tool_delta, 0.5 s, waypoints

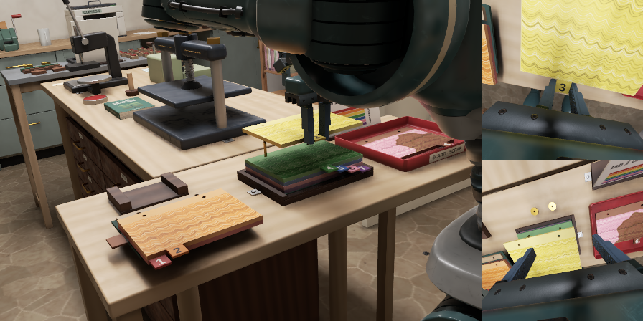R 136 215 1092, 0 100 2, 87 0 49, 110. L 125 297 907, 0 100 0, 86 0 51, 26. Base. Camera 423, -3 35 94, 100 8 0

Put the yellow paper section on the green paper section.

R499501501500500498500 L502501508500501500474 B500500499
